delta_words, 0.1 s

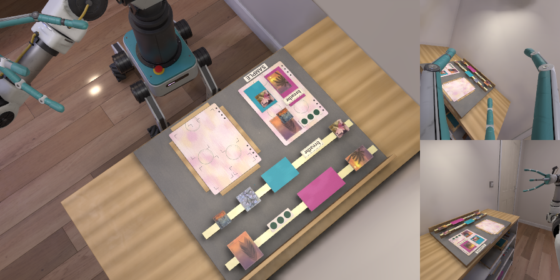R -276 598 332, 92 7 -39, -39 3 -92, 175, tips 0 -96 200, 83 48 200, -83 48 200. Base. Camera 997, 0 95 31, 100 0 0

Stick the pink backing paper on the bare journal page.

R right 15 down 4 near 12 tipaway 6 ccw 1 tipright 2 B500500500
